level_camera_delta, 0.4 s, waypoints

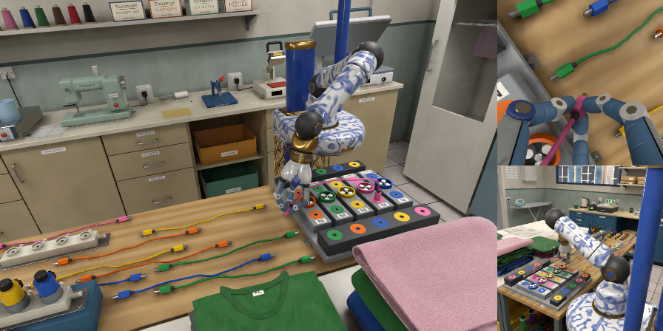R 82 541 704, -24 95 -20, -73 -5 68, 9, tips 0 -14 143, 10 6 143, -10 7 143. Base. Camera 612, -3 48 88, 100 7 0

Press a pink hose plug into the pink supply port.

R518462487515507486518t500527481i468482469m533478467 B500500500
